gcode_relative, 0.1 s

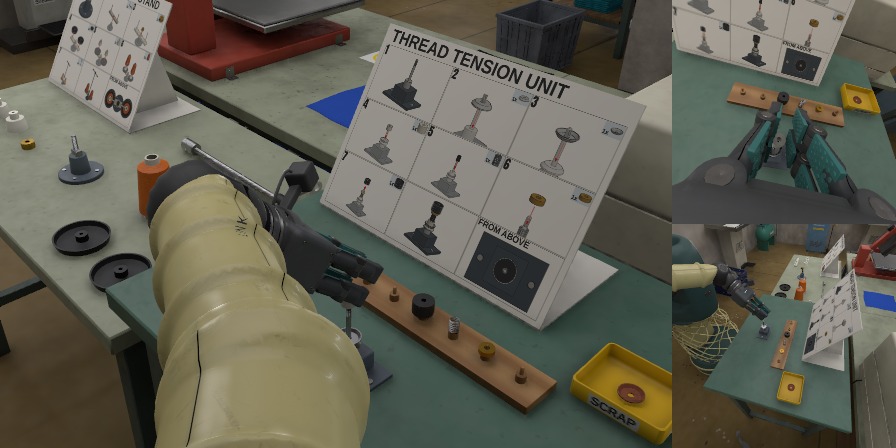R 692 -214 136, 75 -4 -66, -5 -100 0, 17. Camera 251 -683 620, 56 63 -54, 75 -67 0

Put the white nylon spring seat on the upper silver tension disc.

G91 G1 X-0.6 Y-0.4 Z-1.2 A0.0 B0.0 C0.0 S11.4
